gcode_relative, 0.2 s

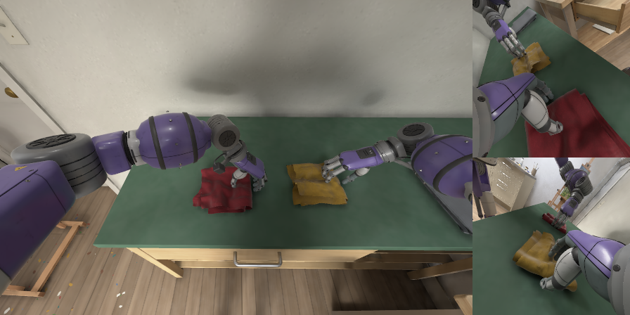R 474 -331 165, 0 22 -97, 1 97 22, 51, tips 15 14 124, 21 80 125, 4 80 125, -13 80 122. L 450 -30 164, 0 20 -98, 0 98 20, 55, tips 15 -11 125, 21 -82 125, 4 -82 126, -13 -82 121. Base. Head 0 49. Camera 143 0 652, 66 0 -75, 0 -100 0

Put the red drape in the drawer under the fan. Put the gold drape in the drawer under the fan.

T1 G91 G1 X0.0 Y0.1 Z-4.9 A0.0 B0.0 C0.0 S51.2
T2 G91 G1 X-0.3 Y0.0 Z-4.8 A0.0 B0.0 C0.0 S55.9
